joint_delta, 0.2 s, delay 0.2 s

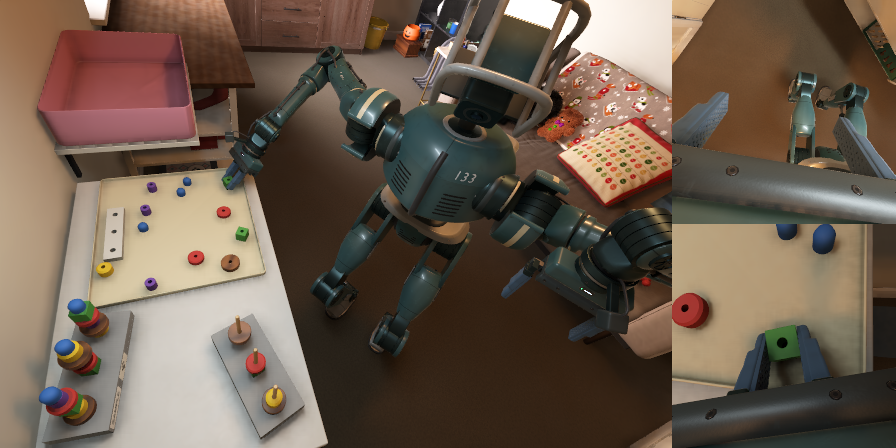R joints 87 131 -118 127 46 -29 -143, 255 -537 21, 61 -21 -77, -32 -95 0, 28. L joints 145 69 -106 121 -55 110 -125, 300 292 320, 0 0 -100, 0 -100 0, 110. Torso joints 298. Base. Camera 753 79 778, -60 -26 -76, -57 80 17

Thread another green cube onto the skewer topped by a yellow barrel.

R457509571523557485482472 L499501499502499499500500 T501 B500500500
